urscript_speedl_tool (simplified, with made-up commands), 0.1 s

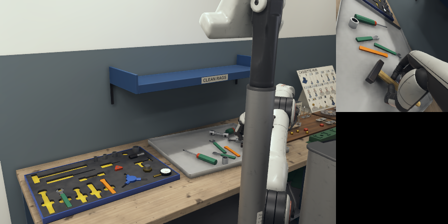R 392 595 1445, 0 99 15, -98 -3 20, 3, tips 25 48 154, 26 82 156, 9 63 89, -14 60 80, -31 59 72. Base. Camera 1436, 0 29 96, 100 1 0

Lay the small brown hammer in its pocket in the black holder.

speedl(in_tool([0.064, 0.099, -0.060, 0.01, 0.00, 0.09]), a=5)
rq_move(254)
set_thumb([0.000, 0.000, 0.000])
set_index([0.000, 0.000, 0.000])
set_middle([0.000, 0.000, 0.000])
set_ring([0.000, 0.000, 0.000])
set_little([0.000, 0.000, 0.000])
set_base([0.000, 0.000, 0.00])
